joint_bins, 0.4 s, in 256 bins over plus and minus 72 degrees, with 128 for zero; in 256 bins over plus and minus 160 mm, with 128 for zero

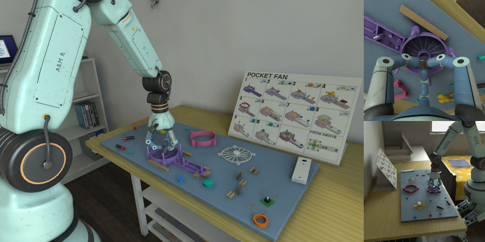R joints -9 12 123 -3 34 -78, 368 59 49, 0 0 -100, 2 100 0, 17, tips 0 -18 132, 13 7 132, -15 8 133. Torso joints 147. Base. Camera -111 -498 441, 67 64 -37, 67 -74 -6

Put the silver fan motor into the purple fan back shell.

128 129 128 128 127 128 5 128 128 128 129 129 129 128 128 128 128 128 128 128
